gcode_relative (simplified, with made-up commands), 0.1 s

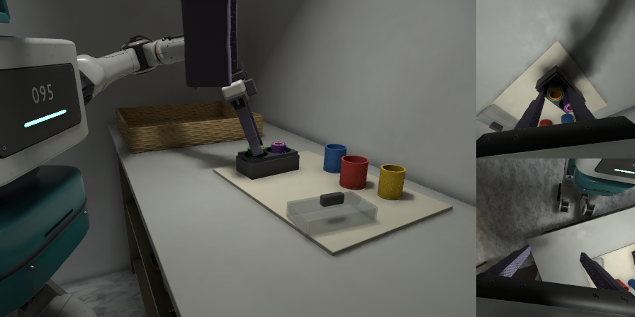R 399 -186 1084, 0 0 -100, 0 100 0, 128. L 446 356 859, 34 -2 -94, 4 100 0, 58. Base. Camera 420 -449 1094, -2 95 -31, 100 2 -1

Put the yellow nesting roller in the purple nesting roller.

T2 G91 G1 X8.1 Y-3.7 Z7.2 A0.0 B-0.2 C0.0 S57.8
